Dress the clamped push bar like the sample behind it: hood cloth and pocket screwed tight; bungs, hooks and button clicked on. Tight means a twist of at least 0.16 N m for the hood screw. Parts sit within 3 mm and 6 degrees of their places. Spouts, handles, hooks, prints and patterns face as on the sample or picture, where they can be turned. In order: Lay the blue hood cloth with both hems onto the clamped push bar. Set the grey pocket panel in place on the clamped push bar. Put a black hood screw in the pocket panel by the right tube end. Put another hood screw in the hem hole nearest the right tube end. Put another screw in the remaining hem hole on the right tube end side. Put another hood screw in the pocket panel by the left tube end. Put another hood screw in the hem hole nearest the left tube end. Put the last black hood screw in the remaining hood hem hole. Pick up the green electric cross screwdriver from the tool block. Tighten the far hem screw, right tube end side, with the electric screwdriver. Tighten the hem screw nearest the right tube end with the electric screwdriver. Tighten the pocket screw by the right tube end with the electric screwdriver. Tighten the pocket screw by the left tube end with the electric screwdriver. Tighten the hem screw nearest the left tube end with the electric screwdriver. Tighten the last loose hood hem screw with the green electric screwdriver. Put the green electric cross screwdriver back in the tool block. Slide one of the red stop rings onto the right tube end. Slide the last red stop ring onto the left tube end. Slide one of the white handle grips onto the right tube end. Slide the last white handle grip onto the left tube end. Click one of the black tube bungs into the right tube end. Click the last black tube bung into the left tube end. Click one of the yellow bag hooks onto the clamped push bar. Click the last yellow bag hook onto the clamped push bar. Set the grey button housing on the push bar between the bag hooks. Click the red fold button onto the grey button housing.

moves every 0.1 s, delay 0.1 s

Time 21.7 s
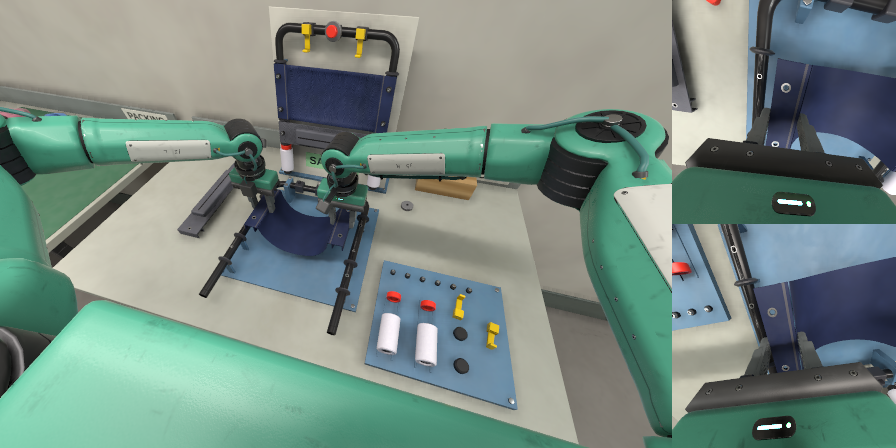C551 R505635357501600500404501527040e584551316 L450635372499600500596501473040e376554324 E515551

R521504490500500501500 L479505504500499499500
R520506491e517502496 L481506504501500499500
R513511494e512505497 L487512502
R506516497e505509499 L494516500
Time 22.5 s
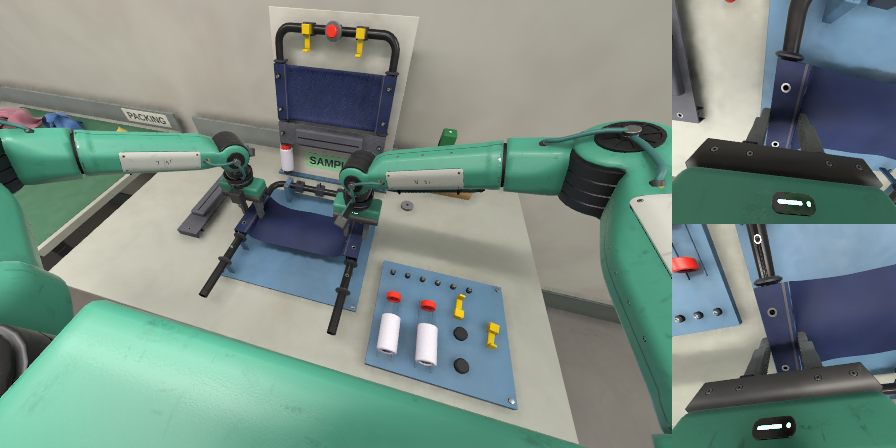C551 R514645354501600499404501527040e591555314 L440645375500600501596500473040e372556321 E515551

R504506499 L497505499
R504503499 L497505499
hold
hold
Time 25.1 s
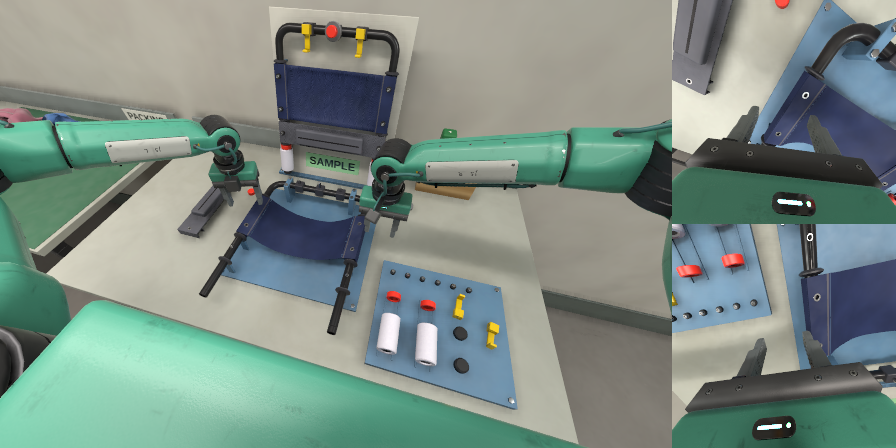C551 R535634348501600499404501528054e613546304 L435635379500600501598500520072e369554318 E515551

R550505485 L488500510500472500500
R550505485 L487503511500472500500
R550506485 L487505510500472500500
R550505485 L487504511500472500500
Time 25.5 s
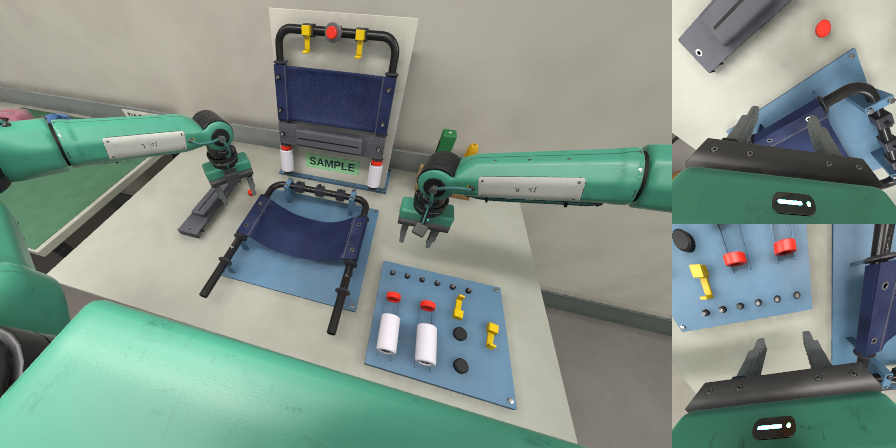C551 R557637342501600499404501528054e630547292 L429636384500600500580500560072e369555318 E515551

R550504485 L486504511500472500500
R549504485e528499468 L487504511500472500500
R545504486 L487504511500472500500e505500505
R541504488 L486504511500472500500e505496505
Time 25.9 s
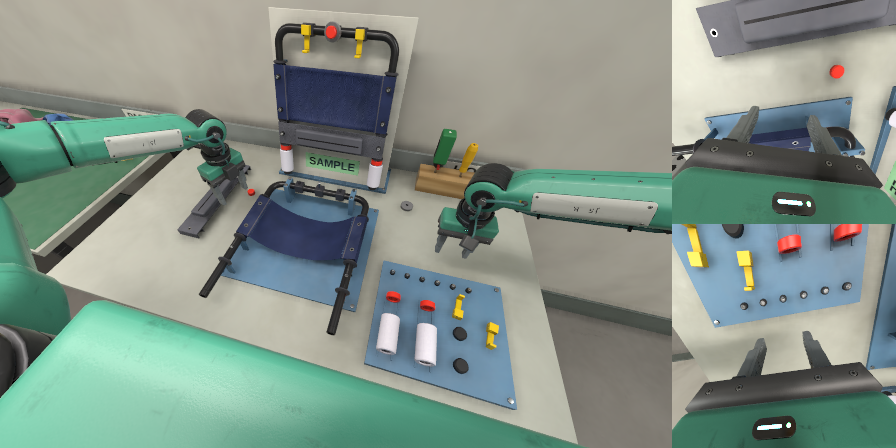C551 R578639336501600499404501528054e643546277 L423638390500600499547501588072e369555319 E515551

R531503490 L487503511501472500500e503499503
R520502492 L487504511501472500500
R510500497 L486504511500472500500
L486504511500472500500
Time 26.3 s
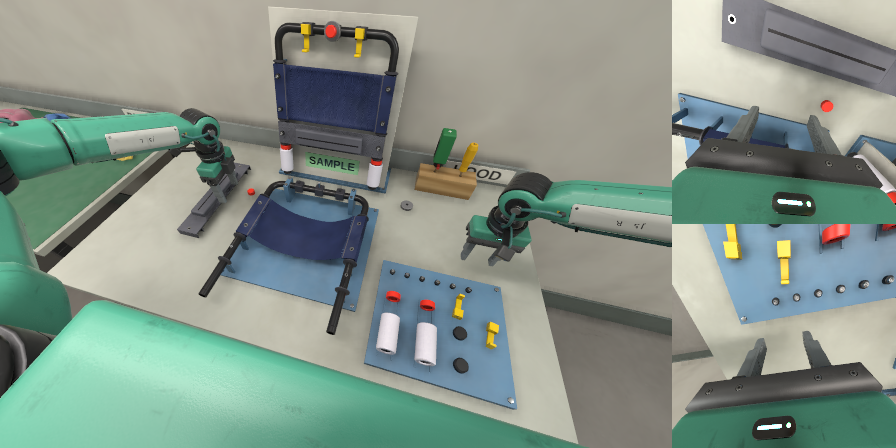C551 R590640333501600499404501528054e648547270 L416640395500600500505500600072e370556320 E515551

L486505511500472500500
L486504512500471500500
R500499498 L487504511500472500500
L487504511501472500500e506502507
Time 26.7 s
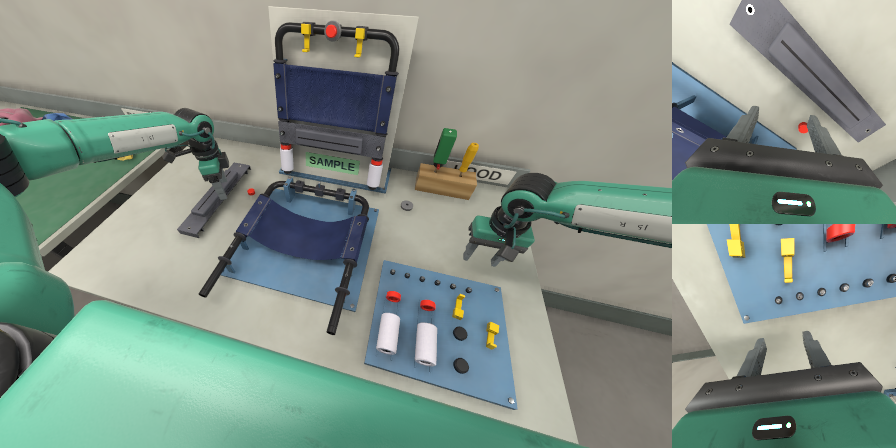C551 R590640333501600499404502528054e648547270 L410643401501600499462501592072e372557322 E515551

L487504511501472500500e507500508
L487503511500472500500
L487504511500472500500
L488504510500474501500
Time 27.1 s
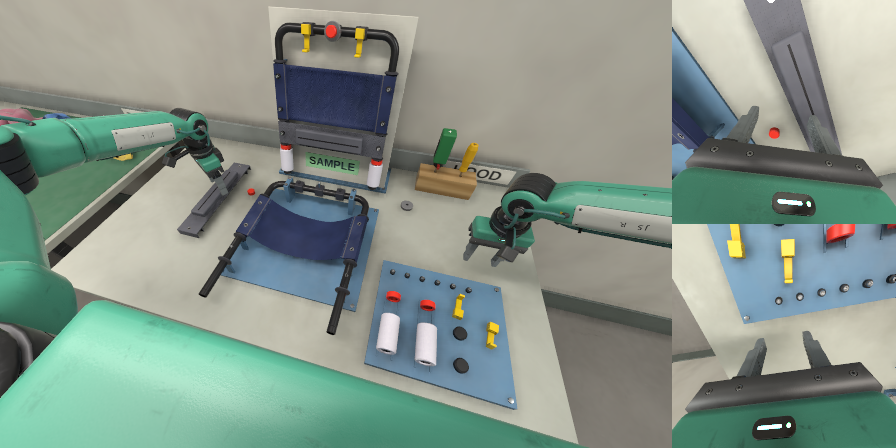C551 R590640333501600499404502528054e648547270 L404645406501600499426501567072e374558324 E515551

L493501506500484501500
L498499501
L500499498501500500500
hold
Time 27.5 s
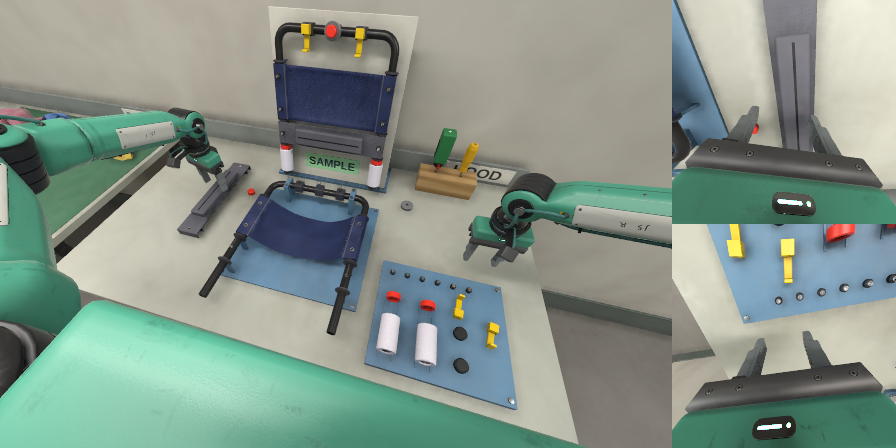C551 R590640333501600499404502528054e648547270 L401646409501600500414501551072e375559324 E515551

hold
hold
L501498499
hold
R501500499
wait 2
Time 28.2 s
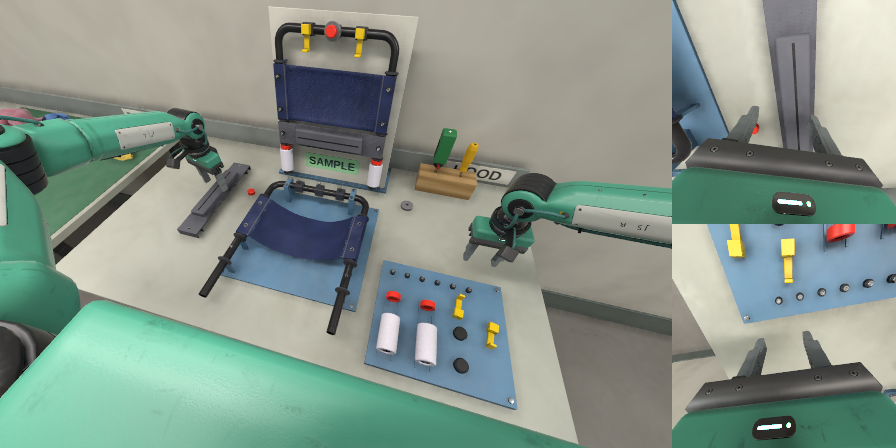C551 R591641333501600499404502528054e648547270 L401646409501600500414501552072e375559324 E515551

hold
L496501503500490500500
L491503507500481500500
L492505507500483500500
L495505504500488500500
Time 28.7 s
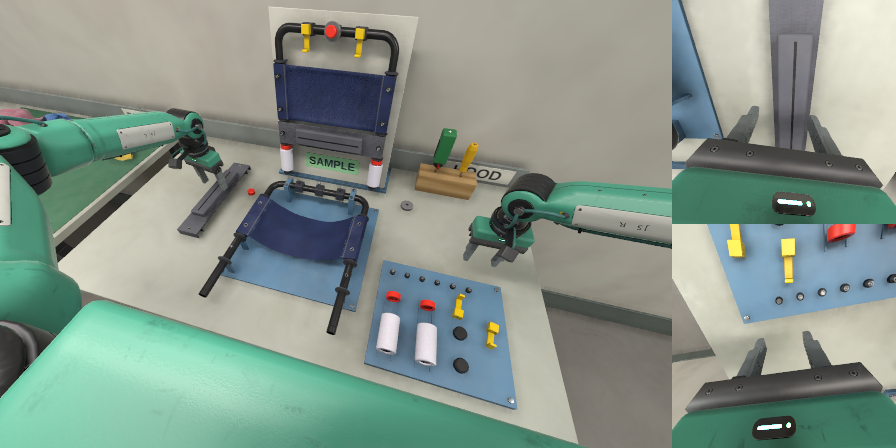C551 R591641333501600499404502528054e648547270 L399647410501600500408501539072e376560326 E515551

L497504501500493500500
R500499499 L498504500500497500500
L500503499
L501502499
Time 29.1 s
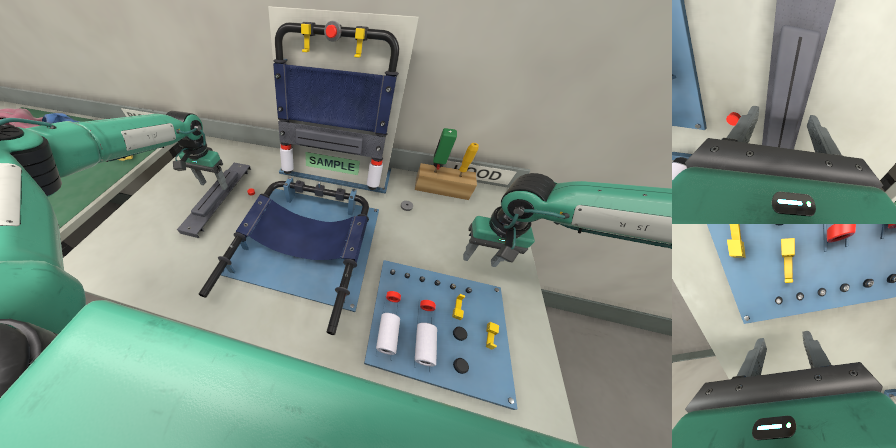C551 R590641333501600499404502528054e648547270 L397650412501600500404501527072e378561327 E515551

hold
hold
hold
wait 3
L498506499501499501500
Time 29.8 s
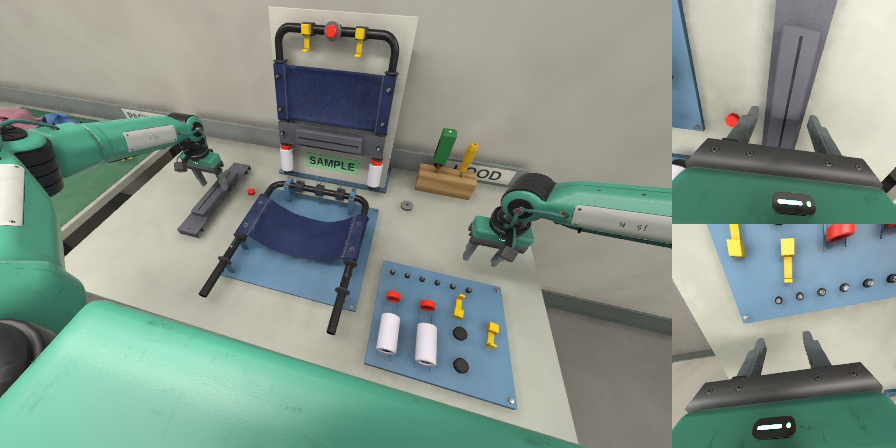C551 R590641333501600499404502528054e648547270 L397651412501600500404501527072e378562327 E515551

L497513499
L498515498500499501500
L500512498
L500506499
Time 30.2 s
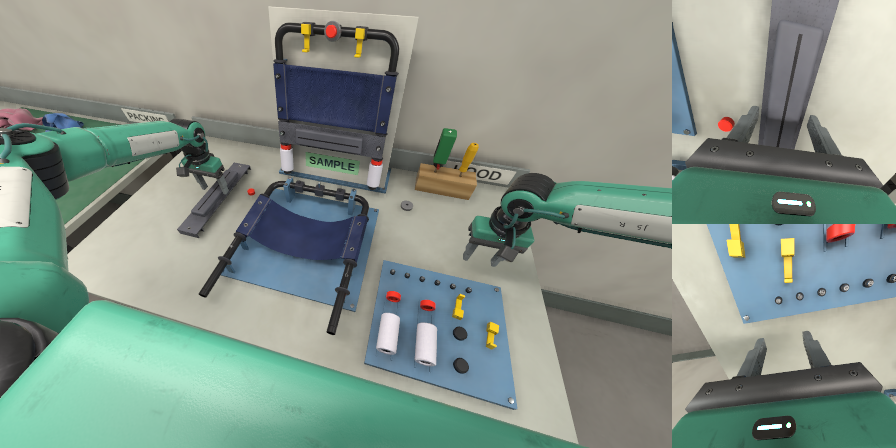C551 R590641333501600499404502528054e648547270 L396656412500600500403500526072e379564327 E515551

L500501499
hold
L501498498500500500470
hold
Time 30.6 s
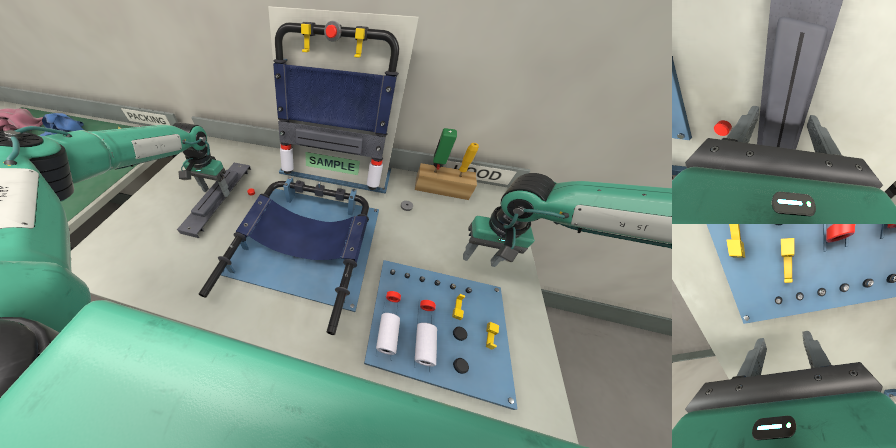C551 R590641333501600499404502528054e648547270 L396658412499600500403499526071e380565328 E515551

hold
L500499499
hold
hold
L501488499500501500490
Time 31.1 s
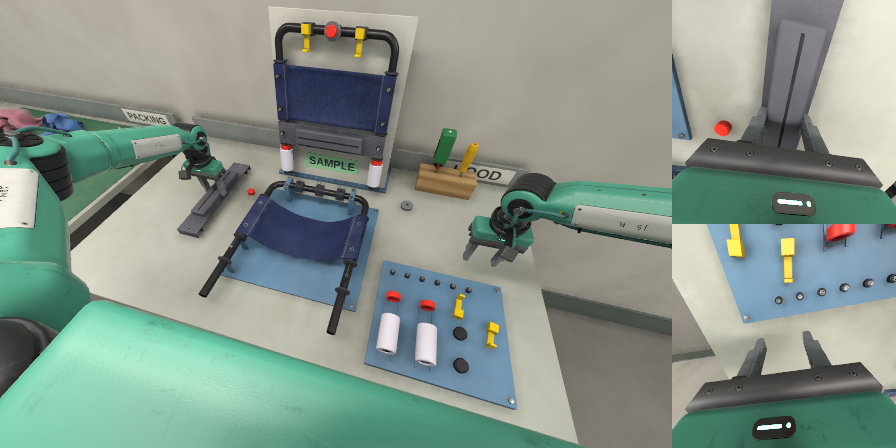C551 R590641333501600499404502528054e648547270 L396658412500600500403500526049e379565328 E515551

L502476497500502500500
L509465489501507500500e489481492
L517460481501514500500
L521458477500517500500
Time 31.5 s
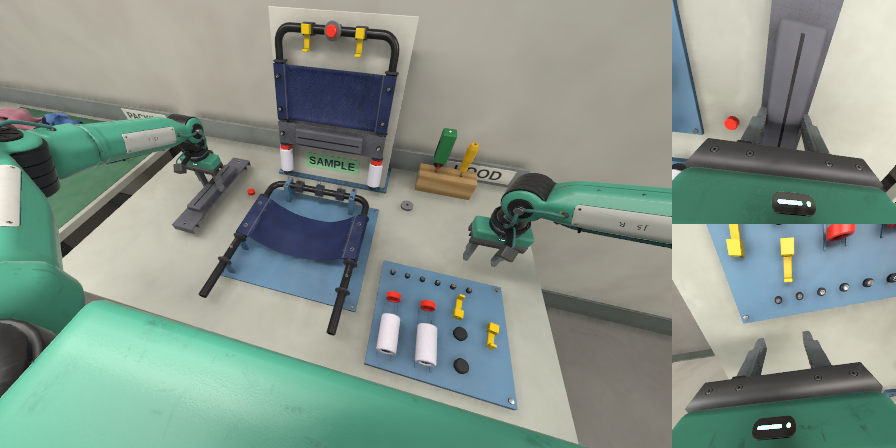C551 R590641333501600499404502528054e648547270 L399647409500600501406499534049e374557323 E515551

L522459476499518500500
L523461476499518500500
L524464475499518500500
L526470473499519500500
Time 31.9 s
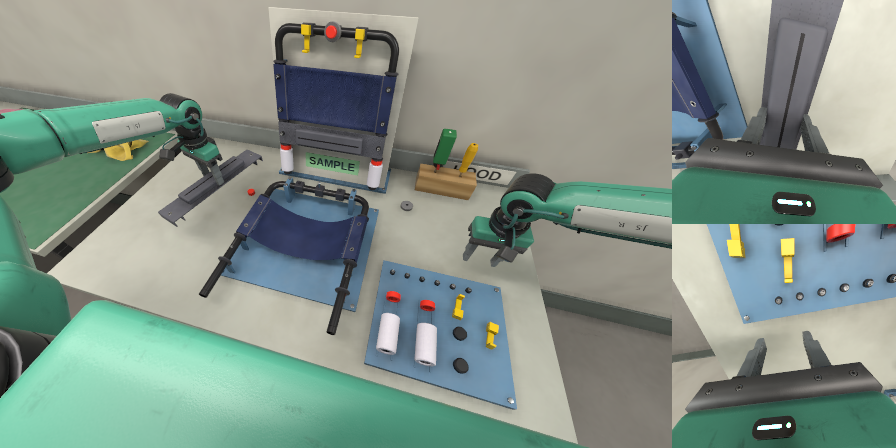C551 R590641333501600499404502528054e648547270 L407632400499600501417499555049e369553318 E515551

L528475471500519500500
L529483469500518500500
L531489467499518500500e499495498
L533495466499518500500e500494499
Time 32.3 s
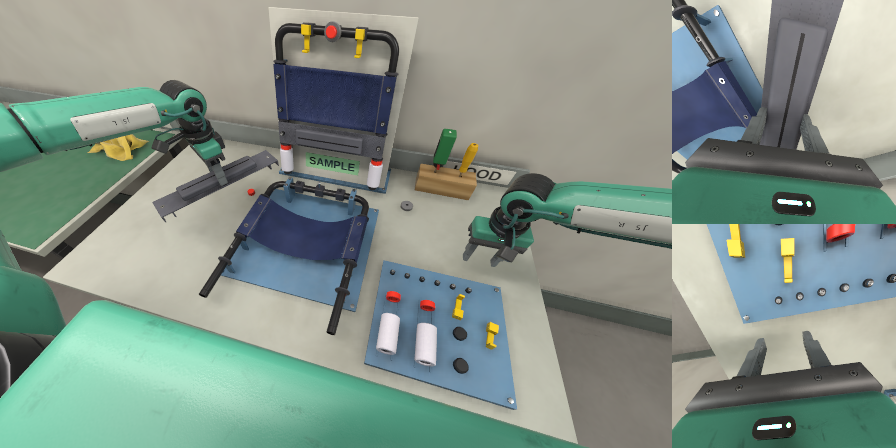C551 R590641333501600499404502528054e648547270 L419622388499600501436499577049e365551314 E515551

L534500464500518500500
L535502463500518500500
L535503463499519500500
L535503463499518500500
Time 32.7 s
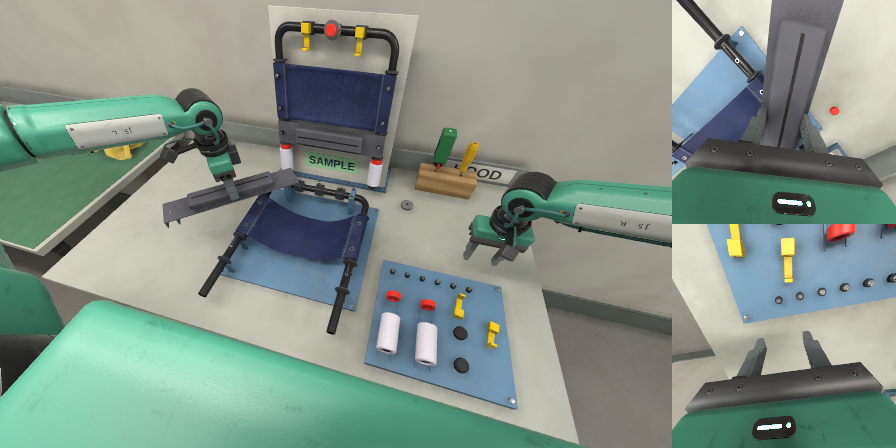C551 R590640333501600499404502528054e648547270 L434620373499600501460499591049e365549313 E515551

L535503463500518499500
L535503464500518499500e512497513
L534503464499518500500e514495516
L534503463500518500500e518497518
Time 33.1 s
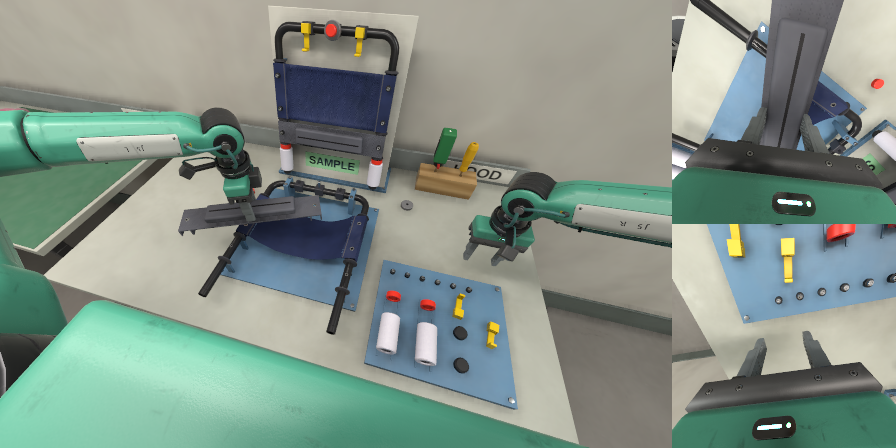C551 R590641333501600499404502528054e648547270 L452623355500600501491499600049e370548319 E515551

L534504463500518500500e521498520
L531505467499517500500
L527506471499515500500
L518510480500511499500
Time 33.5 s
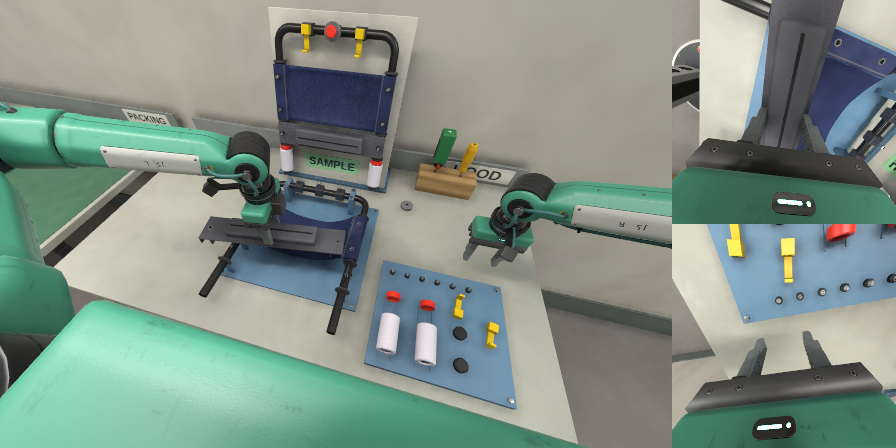C551 R590641333501600499404502528054e648547271 L466626340499600500517500598049e378548327 E515551

L509513490500506499500
L503511495500503500500
L501507498
L500504499
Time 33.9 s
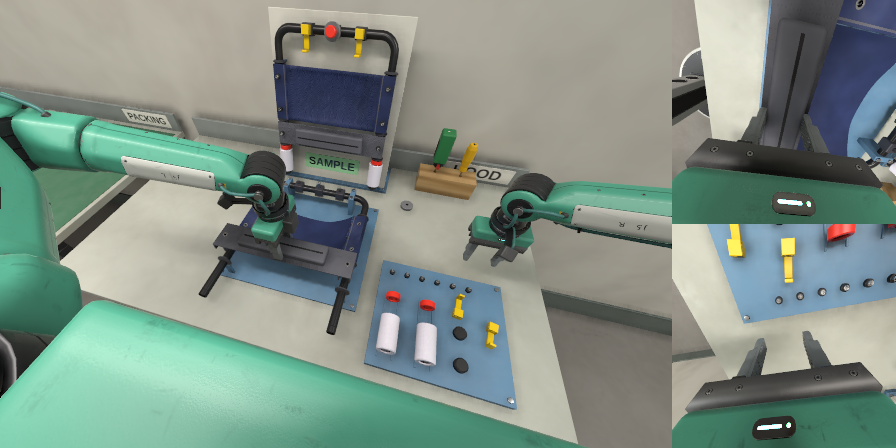C551 R590641333501600499404502528054e648547270 L470631336499600500526500596049e381550330 E515551

L500501499
L500500499
hold
hold
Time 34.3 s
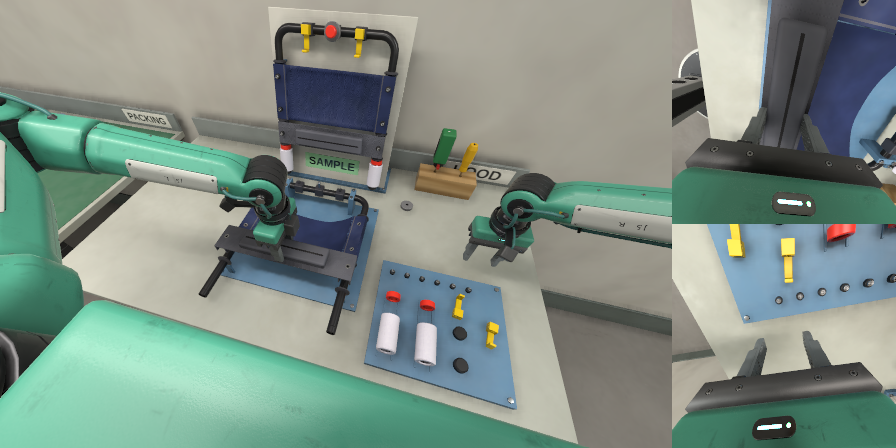C551 R590641333501600499404502528054e648547270 L470632336499600500526500597049e381551330 E515551

hold
hold
hold
L499499499
hold
L499499499
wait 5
L499506499
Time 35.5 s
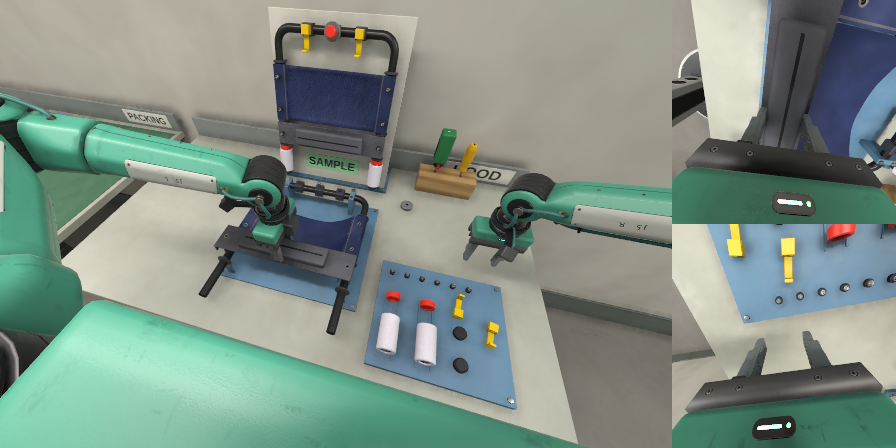C551 R590641333501600499404502528054e648547270 L469632336499600500526500597049e381551329 E515551

L499513499
L499516499e503506503
L500516500e504504504
L500515500
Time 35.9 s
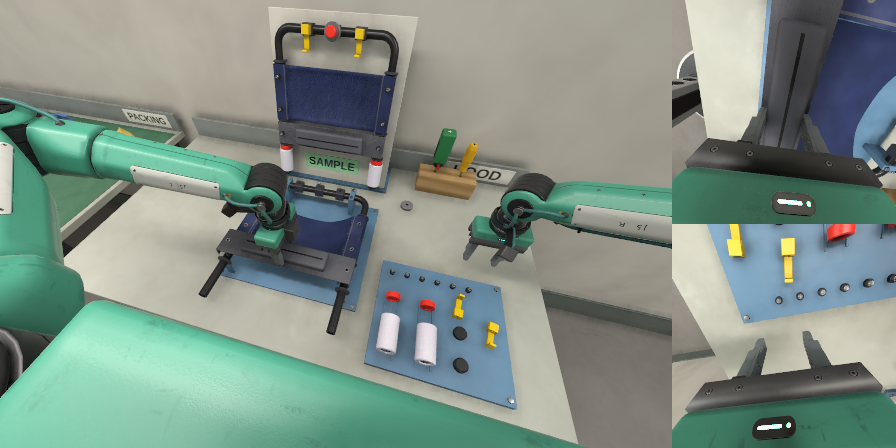C551 R590641333501600499404502528054e648547270 L469637336499600500526500597049e382553330 E515551

L500513499
L500507499500500499500
hold
hold
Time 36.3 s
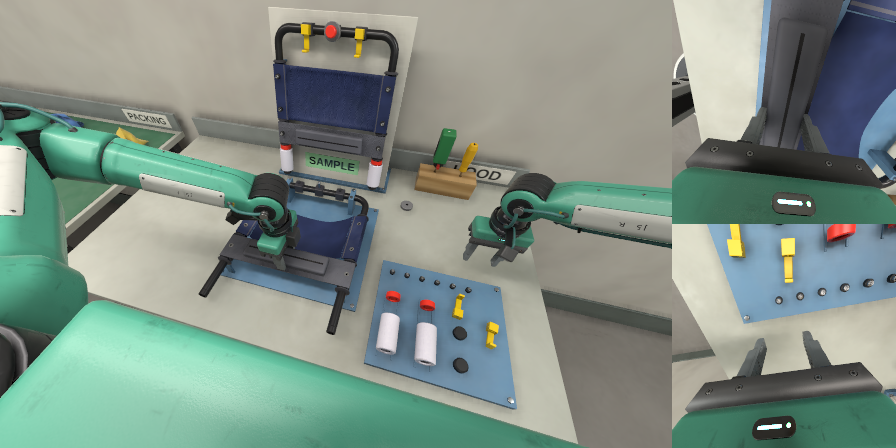C551 R590641333501600499404502528054e648547271 L469642336500600500526500597049e382555331 E515551

L500501499500500500523
L500500499
hold
L500498499
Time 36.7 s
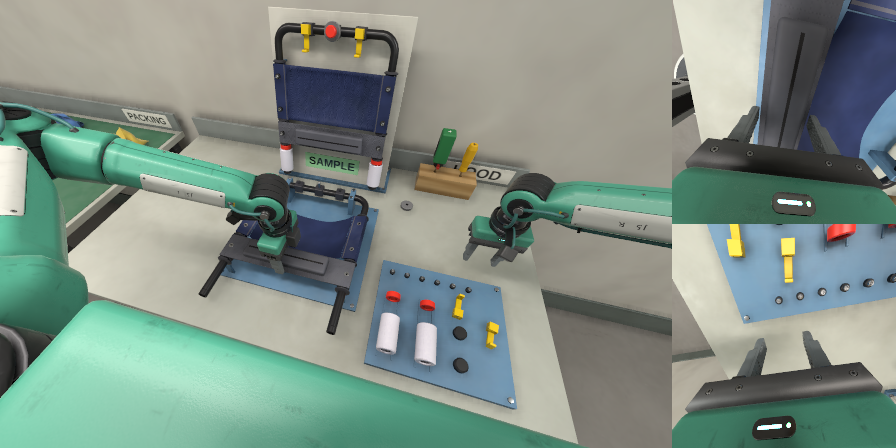C551 R590641333501600499404502528054e648547270 L469643336500600500526500597072e383555331 E515551

L500498499
hold
hold
hold
R493501499501506500473 L499489499
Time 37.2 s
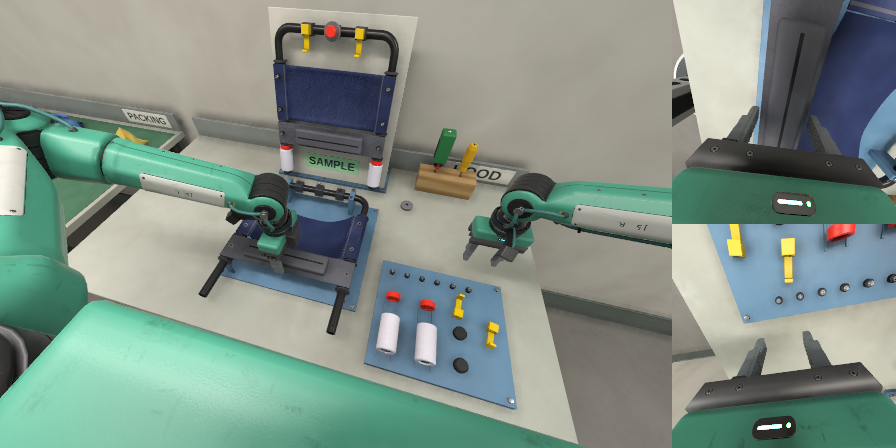C551 R590641333501600499404502528054e648547270 L469642336500600500526500597072e383555331 E515551

R484502500501513500500 L497477500
R476503500500521500500 L487469503
R470504500500527500500 L475466505
R466505500501529500500 L467465508
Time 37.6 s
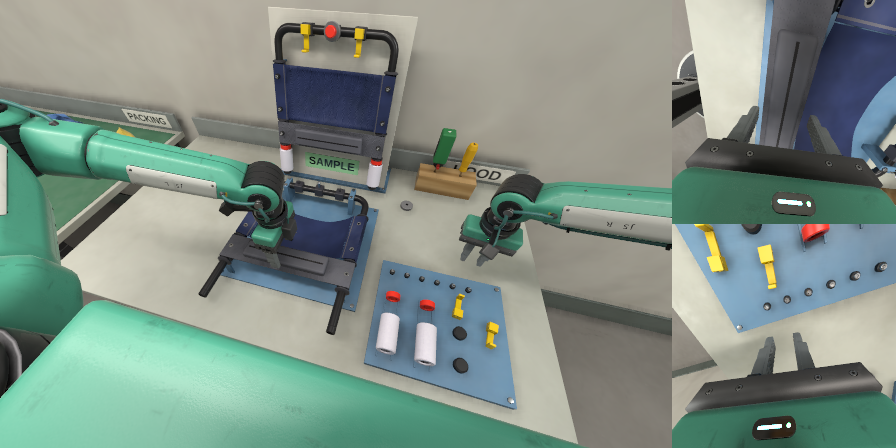C551 R584642333501600499411501546027e645548274 L467634337500600500526500597072e378552328 E515551

R466505501501529500500 L463465509e469490467
R467505501501530500500 L463465509
R467505501501530500500 L465466509
R467505500501530501500e479505522 L467468509
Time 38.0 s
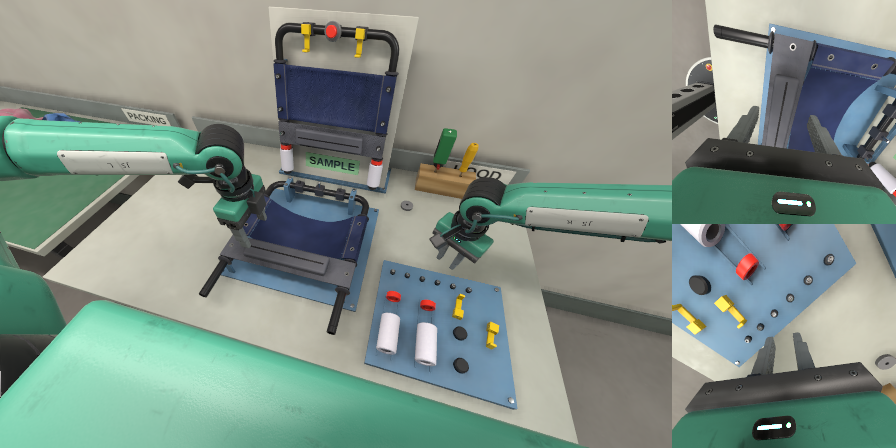C551 R568645334501600499445501583027e636551287 L450616342501600500526500597072e362548309 E515551

R468505500501530501500 L470473507
R467505500501530500500 L477479505
R467505501500529500500 L485485503
R469504501501528501500 L493492502
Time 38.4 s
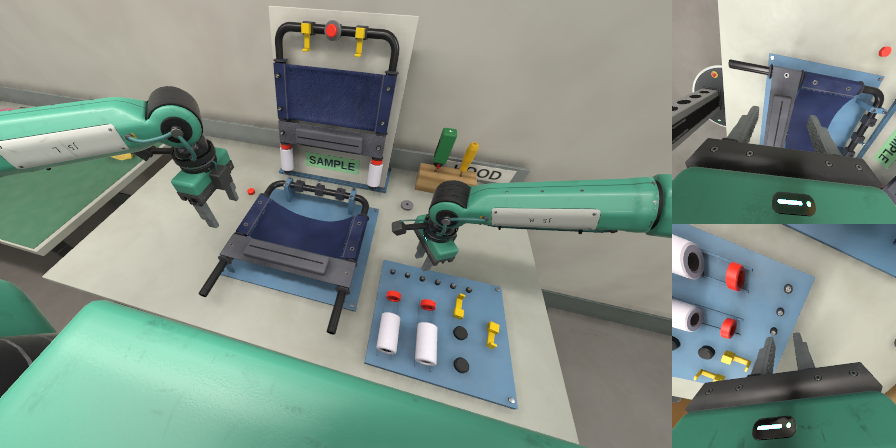C551 R555646334501600500481500598027e629552293 L439606345501600500526500597072e357549301 E515551

R473504500501526501500 L499497500500500501500
R480505500501520500500 L502499498
R486506500501514500500
R491506499500508501500
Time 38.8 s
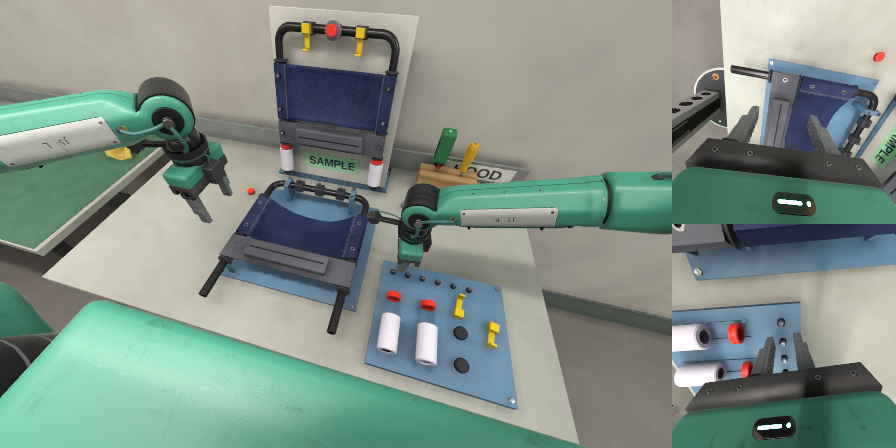C551 R542649335501600500522499598027e620556301 L437604345500600500526500597072e356549300 E515551

R497506499500503501500
R500504499
R501502499
hold
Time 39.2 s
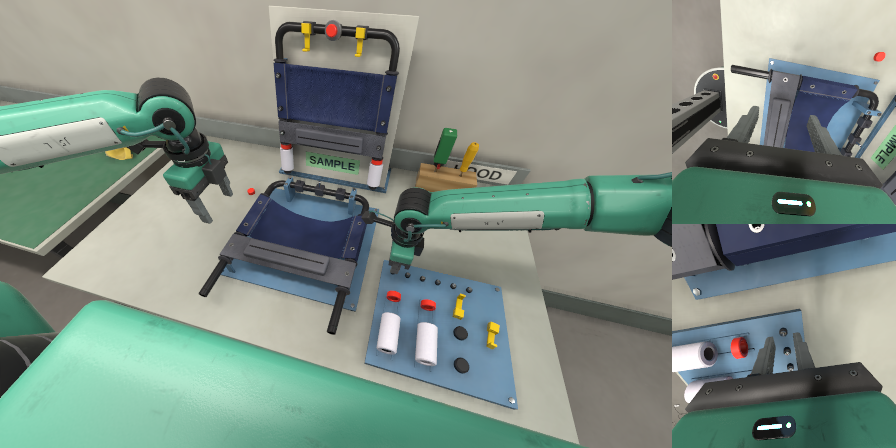C551 R540652335500600500527500596027e619558301 L437604345500600500526500597072e356549300 E515551

hold
hold
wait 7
R500509498
R501518497e493508504
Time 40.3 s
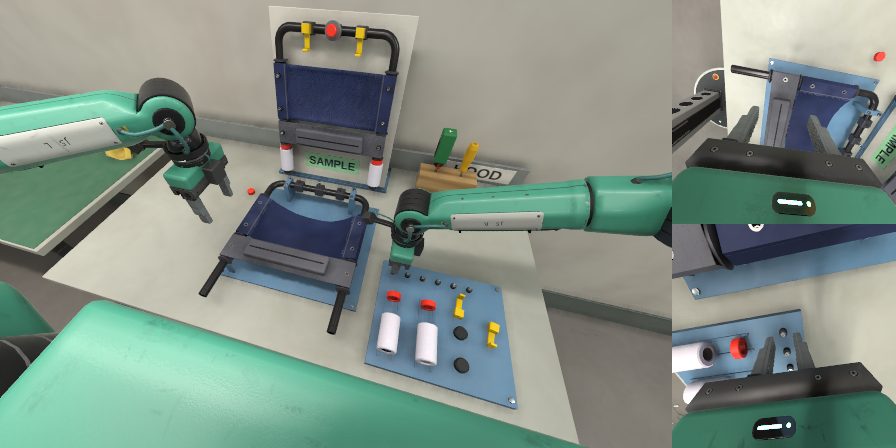C551 R540652335500600500526500596027e619558301 L437604345500600500526500597072e356549300 E515551

R501519498e495508503 L502499499
R501515499500500500500e496510502
R501509498e498507501
Re498503501
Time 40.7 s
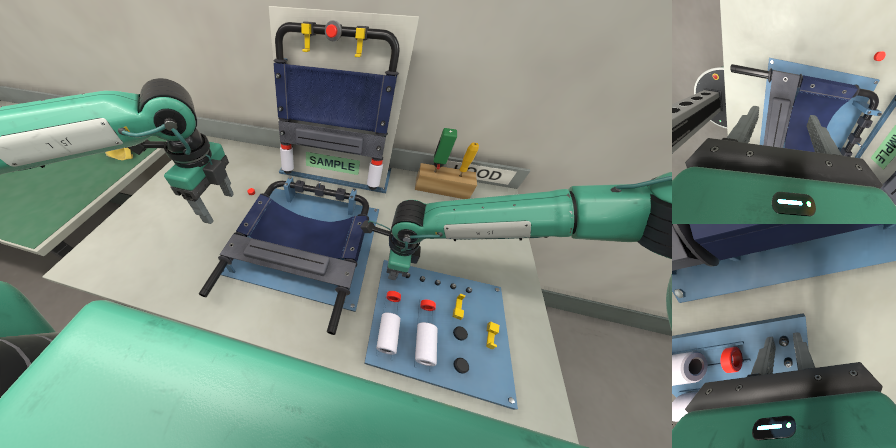C551 R540660335500600500526500596027e617562302 L437605345500600500526500597072e356549300 E515551

hold
R500500499500500500473
hold
hold
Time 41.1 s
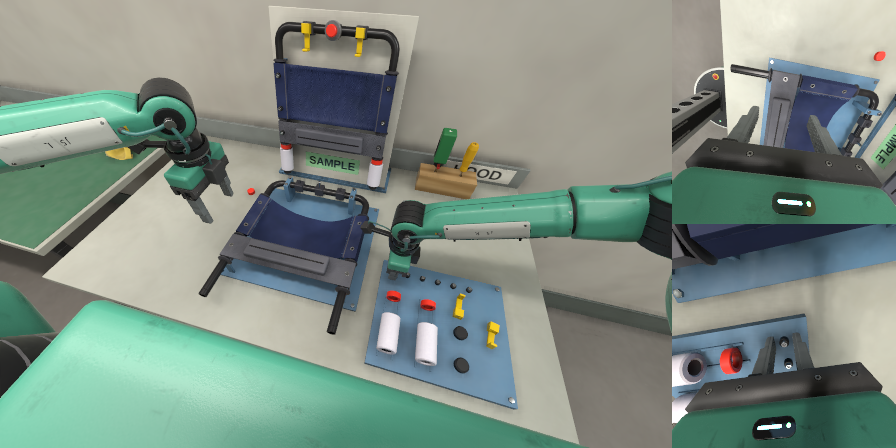C551 R540660335500600500526500596013e617562303 L437604345500600500526500597072e356549300 E515551

L500499499
R501500499
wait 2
R500489499
R498477498
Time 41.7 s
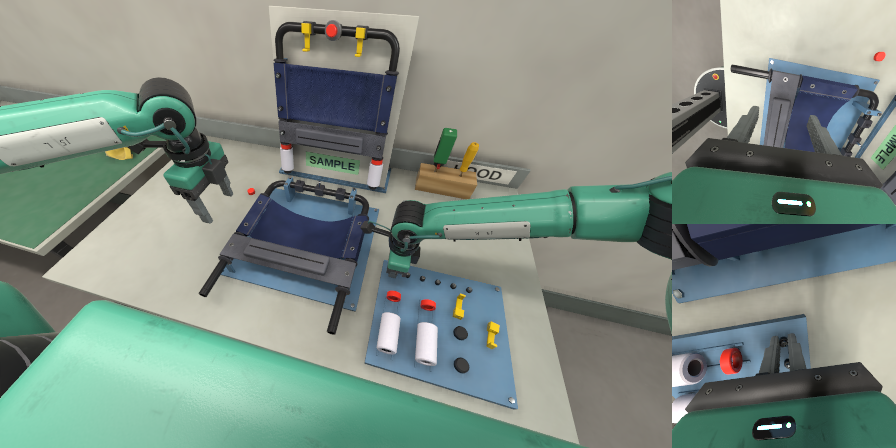C551 R540660335500600500527500596013e617562302 L437604345500600500526500597072e356549300 E515551

R491465496
R482458493
R475457491
R469460489
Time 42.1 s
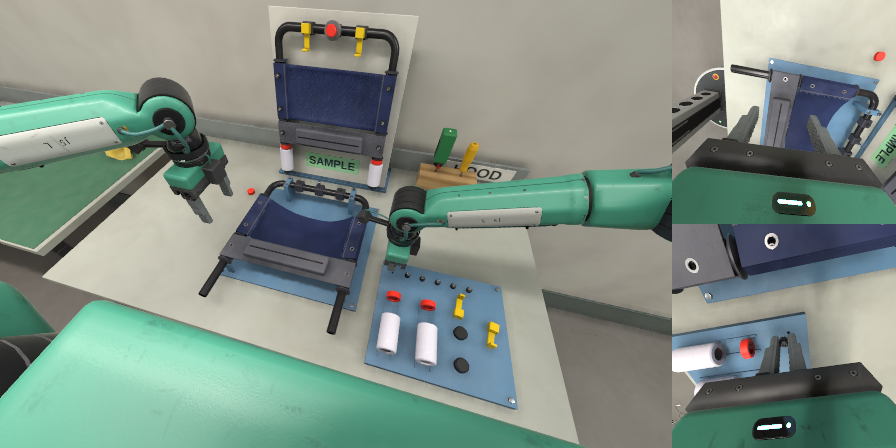C551 R536647333500600500527500596013e617555303 L437604345500600500526500597072e356549300 E515551

R463467487
R458475486
R459485486e467492515
R465493488
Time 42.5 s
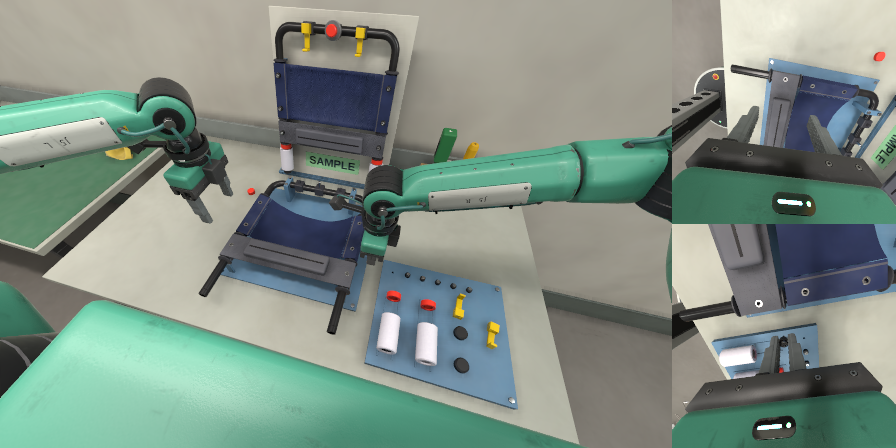C551 R517631327500600500527500596013e603547310 L437604345500600500526500597072e356549300 E515551

R476503491
R488511495
R497510498
R500507498
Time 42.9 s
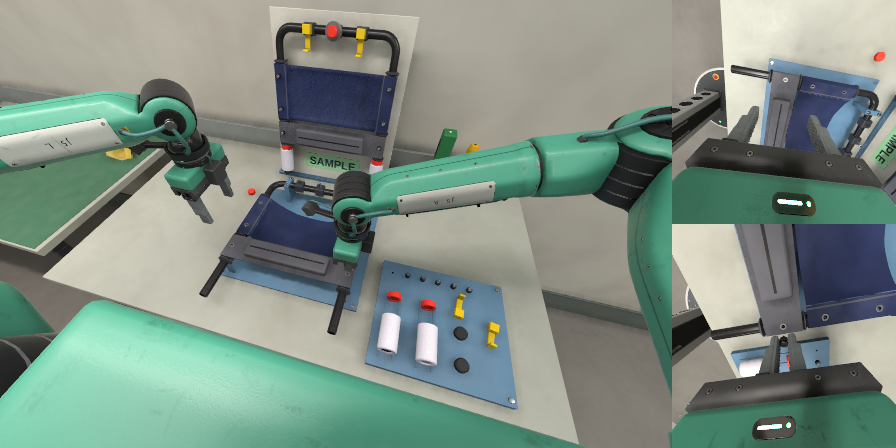C551 R508634325500600500527500596013e596549312 L437605345500600500526500597072e357549300 E515551

R500504498
R500502499
R501501499
hold
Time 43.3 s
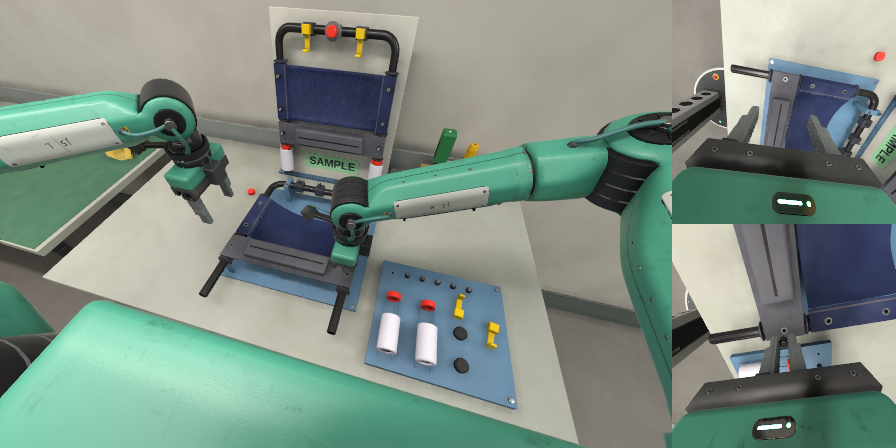C551 R508636324500600500527500596013e596550313 L437605345500600500526500597072e356549300 E515551

hold
hold
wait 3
R500505499
R500512499
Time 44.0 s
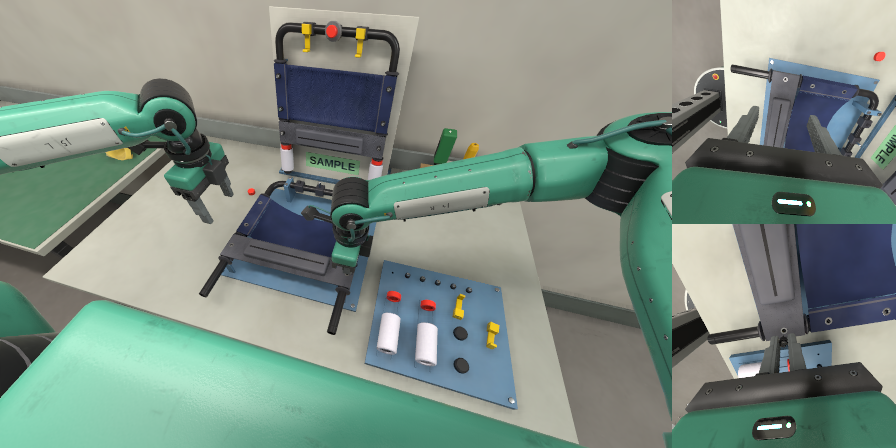C551 R508636324500600500527500596013e596550312 L437605345500600500526500597072e356549300 E515551

R500513499
R500510499
R500508499
R500507499501500500500
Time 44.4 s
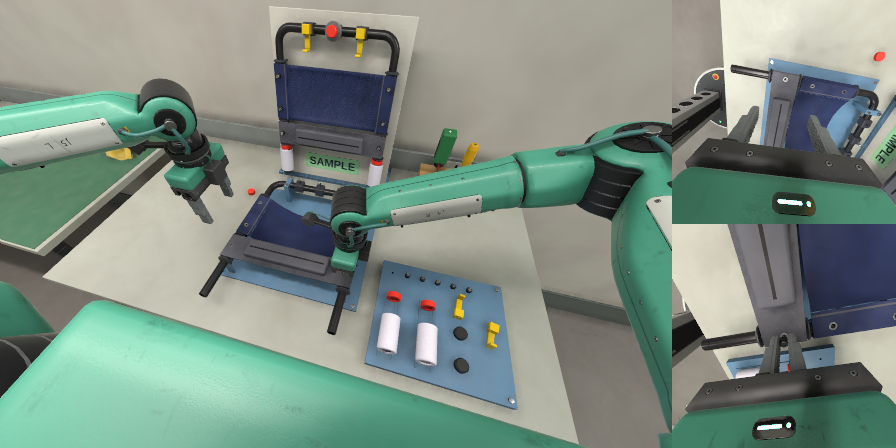C551 R508641324500600500527500596013e595554313 L437605345500600500526500597072e356549300 E515551

hold
R501502499
hold
hold
R501500499500500500514
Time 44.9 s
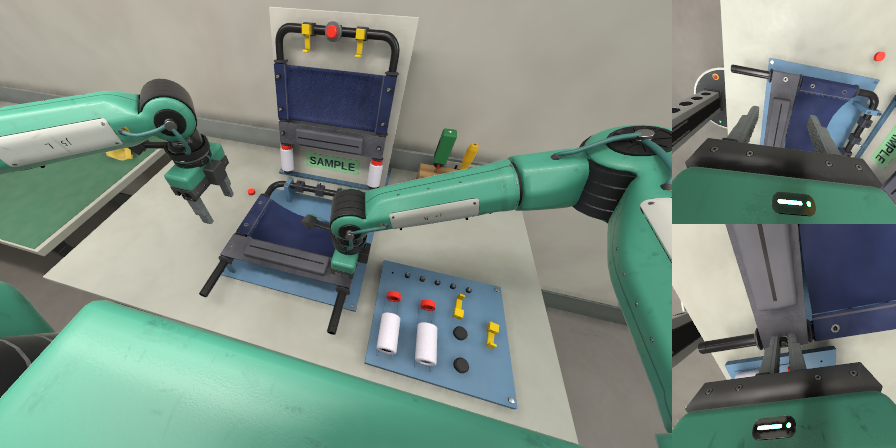C551 R508643325500600500527500596013e595555313 L437605345500600500526500597072e356549300 E515551

R501499499
hold
hold
hold
